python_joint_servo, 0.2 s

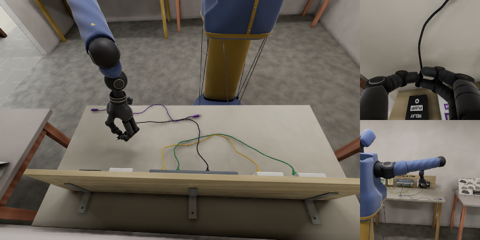R joints 108 60 -124 103 -59 -15 55, 819 -508 939, 36 -12 -93, 26 97 -3, 3, tips 0 -14 158, 15 12 158, -15 11 160. Torso joints 739. Camera 1126 -165 1570, -55 -13 -83, -14 99 -6
arm.servo_j([1.883, 1.047, -2.156, 1.804, -1.038, -0.267, 0.961])
arm.gripper.move(0.003)
arm.move_thumb(0.000, -0.014, 0.158)
arm.move_index(0.015, 0.012, 0.158)
arm.move_middle(-0.015, 0.011, 0.160)
torso.move(0.739)

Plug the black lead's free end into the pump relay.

arm.servo_j([1.858, 1.023, -2.126, 1.684, -1.057, -0.183, 0.745])
arm.gripper.move(0.000)
arm.move_thumb(0.000, 0.008, 0.143)
arm.move_index(0.015, -0.004, 0.149)
arm.move_middle(-0.015, -0.009, 0.148)
